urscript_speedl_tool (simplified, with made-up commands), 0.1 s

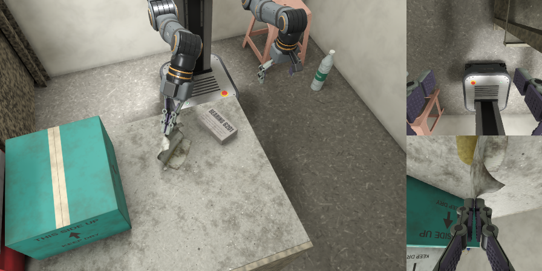R -97 690 477, -25 80 -54, 90 0 -43, 2. L 261 762 738, 0 100 0, -95 0 -32, 106. Camera 1590, 1 84 55, 100 -1 0

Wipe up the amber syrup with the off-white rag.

right: speedl(in_tool([0.007, -0.022, 0.012, 0.00, 0.00, 0.00]), a=5)
right: rq_move(255)
left: speedl(in_tool([0.000, 0.000, 0.000, 0.00, 0.00, 0.00]), a=5)
left: rq_move(0)
